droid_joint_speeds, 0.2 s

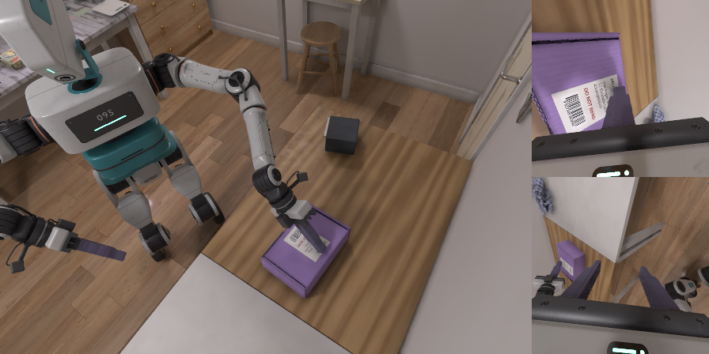R joints 121 64 -118 118 -71 48 -76, 476 -163 950, 33 52 -79, -74 -38 -56, 80. L joints 98 29 -118 59 -109 46 -28, 765 318 869, 65 19 -74, 71 21 67, 0. Torso joints 282. Base. Camera 1030 54 1728, -53 26 -81, 56 83 -10

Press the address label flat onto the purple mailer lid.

[0.02, 0.01, 0.01, 0.01, 0.01, 0.02, 0.00, 0.38, 0.19, 0.00, -0.19, 0.08, 0.16, -0.01, 0.01, 1.00, -0.007, 0.000, 0.000, 0.00]
